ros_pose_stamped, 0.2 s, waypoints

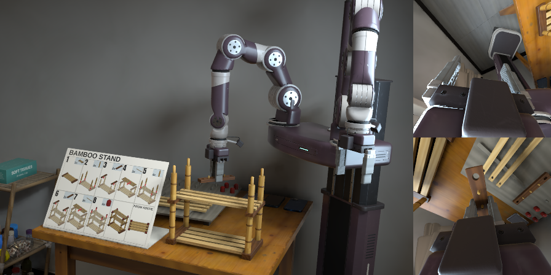R 312 -242 173, -1 0 -100, 2 -100 0, 27. L 193 354 332, 1 1 -100, 1 -100 -1, 94. Base. Camera 1201 1410 695, -44 -87 -19, -89 44 5
right_pose: {position: {x: 0.3116, y: -0.2417, z: 0.1726}, orientation: {x: 1.000, y: 0.010, z: -0.004, w: 0.002}}
right_gripper: {position: 0.0269}
left_pose: {position: {x: 0.1934, y: 0.3536, z: 0.3322}, orientation: {x: -1.000, y: -0.004, z: -0.003, w: 0.004}}
left_gripper: {position: 0.0940}
base: {forward: 0.0000, left: 0.0000, turn_left: 0.000}

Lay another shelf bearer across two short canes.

right_pose: {position: {x: 0.3307, y: -0.1992, z: 0.1895}, orientation: {x: 0.996, y: 0.084, z: -0.003, w: -0.001}}
right_gripper: {position: 0.0000}
left_pose: {position: {x: 0.1935, y: 0.3536, z: 0.3322}, orientation: {x: -1.000, y: -0.004, z: -0.003, w: 0.004}}
base: {forward: -0.0002, left: 0.0001, turn_left: 0.000}
